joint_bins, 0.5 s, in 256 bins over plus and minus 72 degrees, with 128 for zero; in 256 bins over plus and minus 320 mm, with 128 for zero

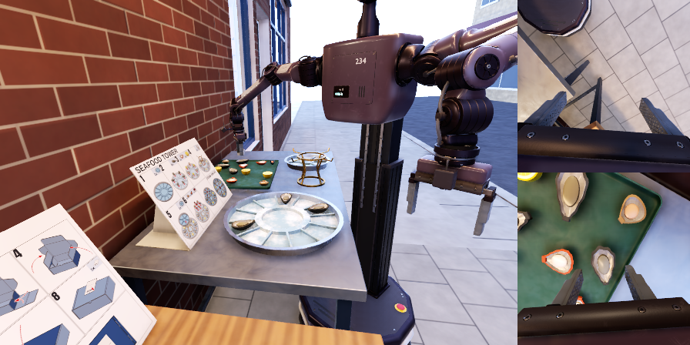R joints 75 106 -123 58 -50 26 -108, 86 -760 79, 0 0 -100, -36 -93 0, 63. L joints -29 111 12 117 -66 8 126, 380 388 197, 0 0 -100, 0 100 0, 110. Torso joints 785. Base. Camera 974 535 482, -59 -74 -33, -77 63 -5

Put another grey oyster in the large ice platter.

133 117 99 123 153 137 146 145 128 128 128 128 128 128 128 255 128 128 128 128
